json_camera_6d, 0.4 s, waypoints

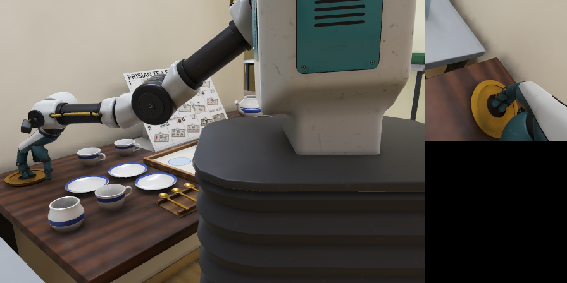R -498 93 1002, 3 95 30, -95 -7 30, 55, tips 15 12 125, 24 82 126, 6 82 126, -10 40 66, -22 39 60. Base. Camera 396, -2 -95 -30
{"arm": {"position": [-0.498, 0.093, 1.002], "rotation": [-0.308, 0.295, -0.905, -0.951, -0.070, 0.301], "gripper": 0.055, "thumb": [0.015, 0.012, 0.125], "index": [0.024, 0.082, 0.126], "middle": [0.006, 0.082, 0.126], "ring": [-0.010, 0.040, 0.066], "little": [-0.022, 0.039, 0.060]}, "base": [0.000, 0.000, 0.000]}

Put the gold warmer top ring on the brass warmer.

{"arm": {"position": [-0.498, 0.101, 1.004], "rotation": [-0.309, 0.295, -0.904, -0.951, -0.073, 0.301], "gripper": 0.054, "thumb": [0.015, 0.015, 0.125], "index": [0.024, 0.080, 0.126], "middle": [0.006, 0.080, 0.125], "ring": [-0.010, 0.041, 0.066], "little": [-0.021, 0.039, 0.060]}, "base": [0.000, 0.000, 0.000]}
